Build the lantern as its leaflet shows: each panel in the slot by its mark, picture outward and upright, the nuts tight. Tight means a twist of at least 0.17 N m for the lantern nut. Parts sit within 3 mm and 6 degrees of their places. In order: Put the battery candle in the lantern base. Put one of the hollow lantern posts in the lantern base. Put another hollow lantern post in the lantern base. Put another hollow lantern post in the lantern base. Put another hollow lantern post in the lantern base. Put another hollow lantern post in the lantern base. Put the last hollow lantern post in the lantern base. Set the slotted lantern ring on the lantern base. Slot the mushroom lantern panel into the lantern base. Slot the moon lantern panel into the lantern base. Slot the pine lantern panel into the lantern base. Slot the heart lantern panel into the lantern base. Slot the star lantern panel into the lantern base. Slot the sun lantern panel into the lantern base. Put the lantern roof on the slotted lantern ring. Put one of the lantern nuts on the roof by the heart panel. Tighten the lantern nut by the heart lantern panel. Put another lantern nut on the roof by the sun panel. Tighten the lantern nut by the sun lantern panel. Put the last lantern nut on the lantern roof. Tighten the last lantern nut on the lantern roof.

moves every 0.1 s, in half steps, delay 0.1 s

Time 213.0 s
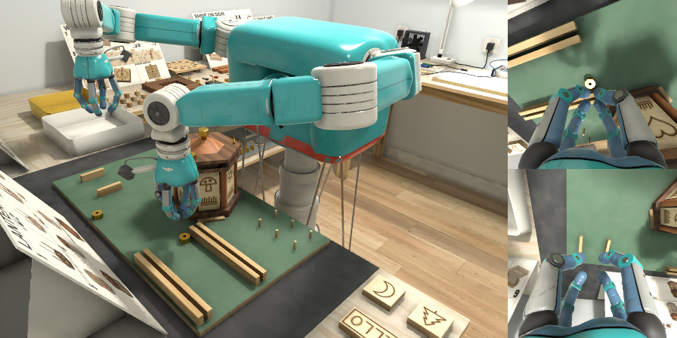C528 R412581467500600500512500401030t500478623i521500623m500522623r479500623e407545537 L467611408500600500405500532009t500510623i512500623m500488624r490500624e536545389

Lt500495500i494500500m500506500r507500500
Lt500495500i494500500m500506500r506500499
L501500502t500495498i493500497m500507497r508500496
L503520500t500483490i477500485m500524484r525500483
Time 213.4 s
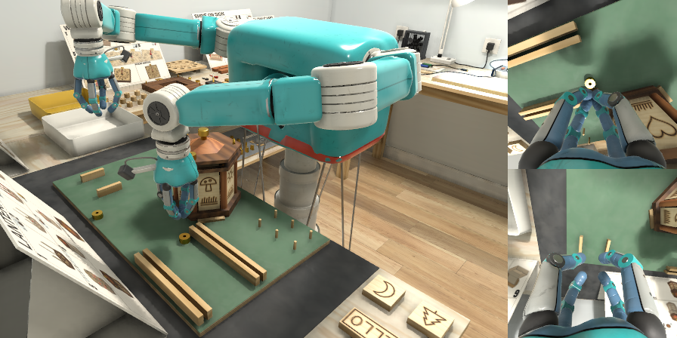C528 R412581467500600500512500401030t500478623i521500623m500522623r479500623e407545537 L467611408500600500405500532001t500507625i508500625m500492625r493500625e536545389

L504540502t500472478i463500466m500537465r538500464
L504546502t500466469i458500451m500543450r544500448
L503540500t500467469
L503532500
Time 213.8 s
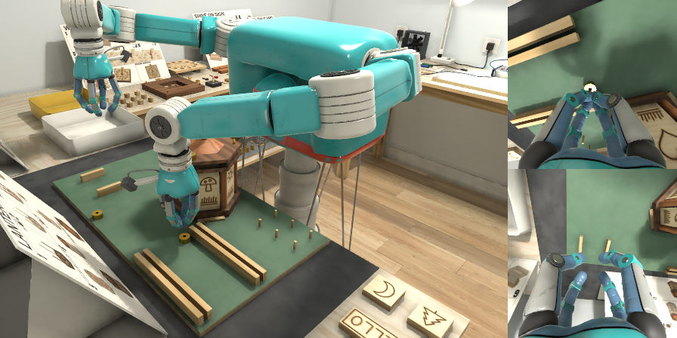C528 R412581467500600500512500401030t500478623i521500623m500522623r479500623e407545537 L467620408500600500405500532000t500504623i505500623m500495623r495500624e535550389

L501524502i459500452
L501512502
L500504500
L492504499
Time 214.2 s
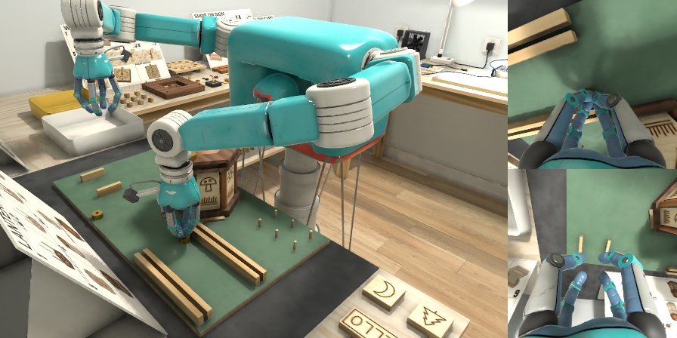C528 R412580468500600500512500401030t500478623i521500623m500522623r479500623e407545537 L467623408500600500405500532000t500504623i505500623m500495623r495500624e535552389

L483504497
L479504498
L482504498
L489502498
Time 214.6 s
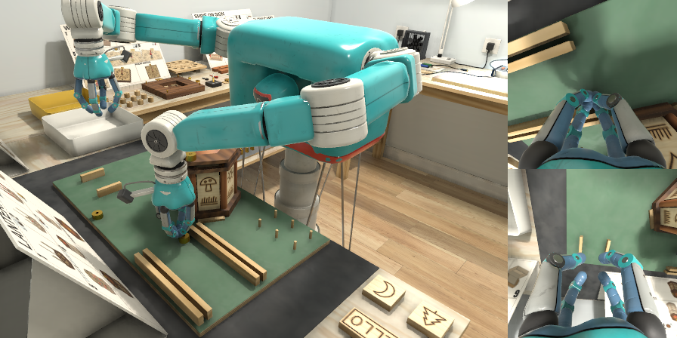C528 R412581468500600500512500401030t500478623i521500623m500522623r479500623e407545537 L463624408500600500405500532000t500504623i505500623m500495623r495500624e532553392

L497494500
L501478502
L502472503
L501480502
